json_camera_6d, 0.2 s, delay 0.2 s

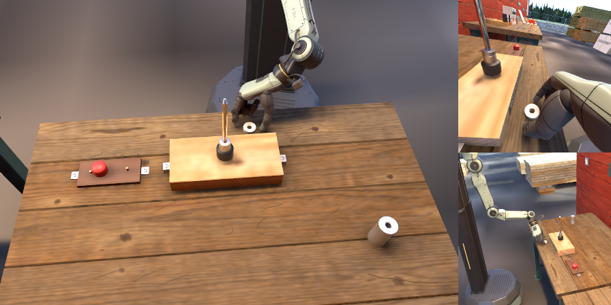R 63 -84 1118, -10 85 51, -98 -18 10, 35, tips 20 19 149, 20 94 150, 8 52 90, -14 48 80. Base. Camera 905, 1 -55 -83
{"arm": {"position": [0.063, -0.084, 1.118], "rotation": [-0.182, 0.490, -0.853, -0.978, -0.182, 0.105], "gripper": 0.035, "thumb": [0.020, 0.019, 0.149], "index": [0.020, 0.094, 0.150], "middle": [0.008, 0.052, 0.090], "ring": [-0.014, 0.048, 0.080]}, "base": [0.000, 0.000, 0.000]}

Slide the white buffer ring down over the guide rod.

{"arm": {"position": [0.063, -0.084, 1.118], "rotation": [-0.182, 0.490, -0.853, -0.978, -0.181, 0.105], "gripper": 0.027, "thumb": [0.020, 0.024, 0.149], "index": [0.020, 0.088, 0.150], "middle": [0.008, 0.052, 0.090], "ring": [-0.014, 0.048, 0.081]}, "base": [0.000, 0.000, 0.000]}
